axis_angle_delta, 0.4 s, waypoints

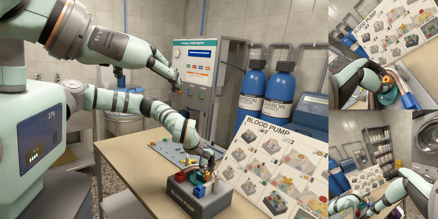R 374 -157 475, 22 80 -56, 96 -29 -4, 81, tips 13 -10 103, 18 89 104, 3 90 105. L 564 107 128, 10 -5 -99, -70 -71 -4, 14, tips 13 -25 104, 19 -52 105, 5 -52 105. Base. Camera 402 -474 516, 1 96 -28, 100 0 5

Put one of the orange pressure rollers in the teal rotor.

right position: 0.0 -0.1 0.0; rotation: -0.35 -0.83 -0.43 0.3
left position: 0.0 0.1 -0.9; gripper: 0.0; thumb: 0.1 -1.5 -0.5; index: -0.1 0.9 -0.3; middle: 0.0 0.7 -0.3
base: 0.0 0.0 0.0
